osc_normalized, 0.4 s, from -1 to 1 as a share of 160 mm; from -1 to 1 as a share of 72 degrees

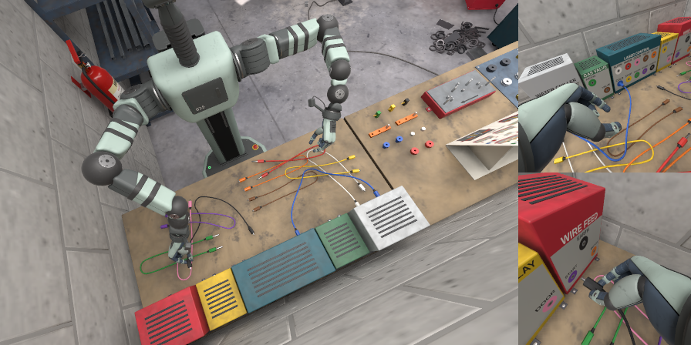R 585 -309 159, 56 18 -81, 3 -98 -20, 4, tips 15 28 104, 13 51 105, 6 38 52, -8 36 47. L 413 292 251, -5 -58 -81, -100 9 -1, 12, tips 13 -22 104, 13 -57 105, 6 -36 62, -8 -34 55. Base. Camera 732 -5 1092, -35 8 -93, 41 91 -8

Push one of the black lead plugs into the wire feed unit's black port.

[0.128, -0.464, -0.049, 0.002, 0.002, -0.008, 1.00, 0.000, 0.000, 0.000, 0.000, 0.000, 0.000, 0.000, 0.000, 0.000, 0.000, 0.000, 0.000, 0.000, -0.002, 0.001, 0.000, 0.000, 0.000, 0.70, 0.000, 0.000, 0.000, 0.000, 0.000, 0.000, 0.000, 0.000, 0.000, 0.000, 0.000, 0.000, 0.000, 0.000, 0.000]
